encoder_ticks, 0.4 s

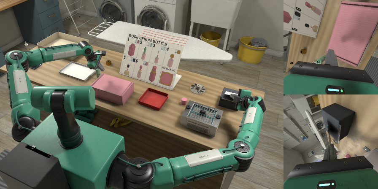R joints 86 52 -90 49 -33 45 37, 850 -477 132, 70 56 -44, -51 -5 -86, 0. L joints 117 49 -121 84 106 -55 -55, 740 335 154, 40 -20 -89, -91 -12 -39, 0. Torso joints 517. Base. Camera -328 -458 1045, 69 33 -65, 43 -90 -1
3025,2637,1019,2601,1678,2565,2471,0,3376,2605,667,3009,3258,1427,1421,0,517,0,0,2048

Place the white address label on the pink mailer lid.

3097,2703,985,2795,1640,2445,2541,0,3375,2605,667,3008,3258,1427,1421,0,517,0,0,2048
